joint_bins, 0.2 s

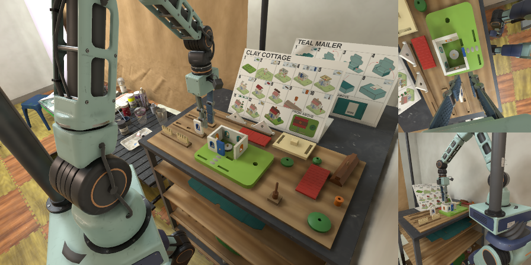R joints -30 19 5 112 -3 49 105, 392 242 149, 0 -1 -100, -93 -36 0, 24. Torso joints 309. Base. Camera 113 -353 598, 30 74 -61, 89 -45 -11

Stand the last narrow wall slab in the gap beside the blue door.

116 139 131 110 128 134 142 45 128 128 128 128
